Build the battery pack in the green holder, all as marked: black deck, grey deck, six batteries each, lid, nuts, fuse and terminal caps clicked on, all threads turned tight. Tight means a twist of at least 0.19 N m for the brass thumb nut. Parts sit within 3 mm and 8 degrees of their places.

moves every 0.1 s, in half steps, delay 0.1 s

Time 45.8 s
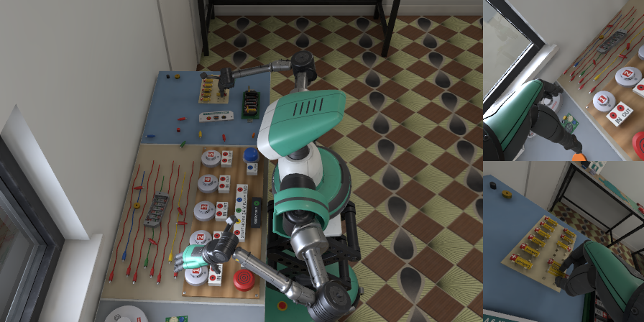C550 R464877673488599502505498600002t515535624i516558625m507544564r490542556l478542552e553812640 L456829423499600500595501469096t515512623i521394624m504394625r487393622l472396602e549816386

R597456503526498488500
R614472503530498487500
R613488501530500487500e578460458
R593508502524502488500e556470466
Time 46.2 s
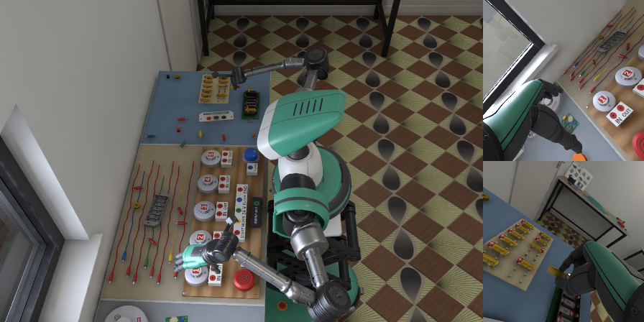C550 R483868674495598519504481598002t515535624i516558625m507545563r490543555l478542551e567804634 L456829423499600500595501469096t515512623i521394624m504394625r487393622l472396602e549816386

R566524502518502491500
R538542503511500493500
R516552500
R504542501
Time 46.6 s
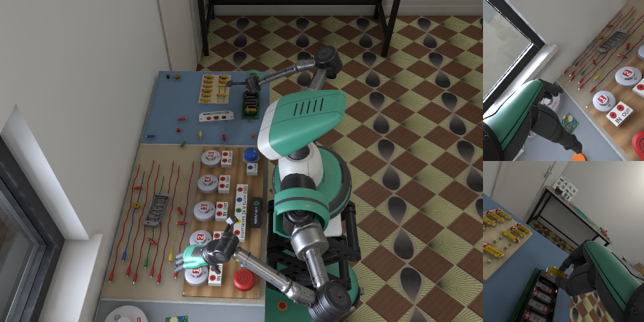C550 R498872675501595532503468595002t515535624i516558625m507545563r490543555l478542551e575799629 L456829423499600500595501469096t515512623i521394624m504394625r487393622l472396602e549816386

R500520500
hold
hold
hold
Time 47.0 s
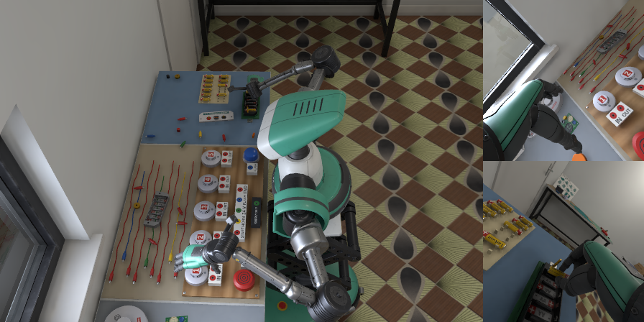C550 R499878675501595532503468595002t515535624i516558625m507545563r490543555l478542551e573800631 L456829423499600500595501469096t515512623i521394624m504394625r487393622l472396602e549816386

hold
R502508500
R504518499500502502500
R502522500
R502520500
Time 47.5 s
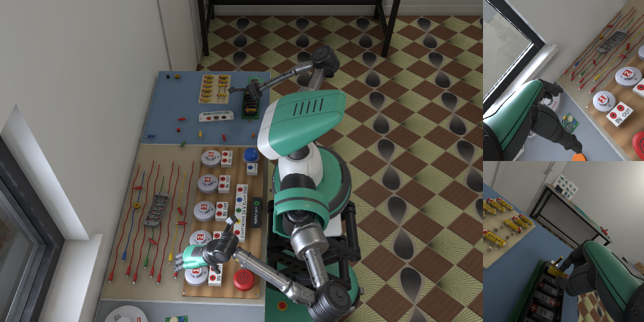C550 R499880675501595533503467594002t515535624i516558625m507545563r490543555l478542551e573800631 L456829423499600500595501469096t515512623i521394624m504394625r487393622l472396602e549816386

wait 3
R500500500t501513496
Rt501510497i502489496
Rt500503499i500496499
R500500500t500499500i500501500
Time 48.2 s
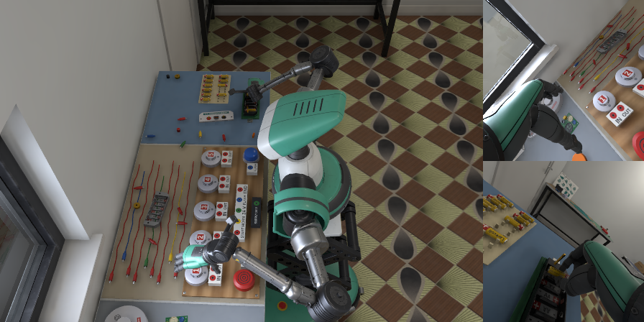C550 R499882675500595533504467594002t515534624i516558625m507545563r490543555l478542551e571801632 L456829423499600500595501469096t515512623i521394624m504394625r487393622l472396602e549816386

Rt500499500i500502500
R500498500t500499500i500502500
R500492500t500499500i499502500
R500486502496500501500
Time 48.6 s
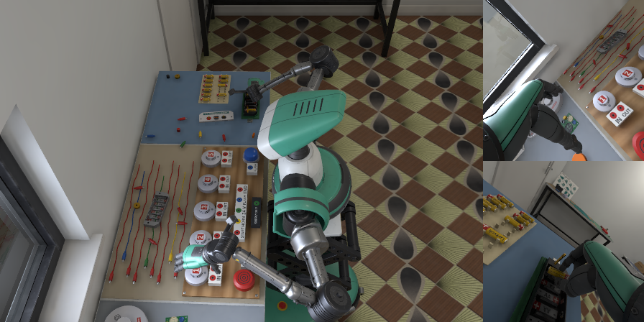C550 R499882675501595533504467594005t515532625i516560625m507545563r490543555l478542551e571801632 L456829423499600500595501469096t515512623i521394624m504394625r487393622l472396602e549816386

R501482506480502501500t500498500m500500503r500499502l500499501
R500482508463504501500i500501500m500498507r500498506l501498506
R498486507469502501500i500501500m500497506r500498505l500499504
Ri500501500m499499506r500498507l500499503
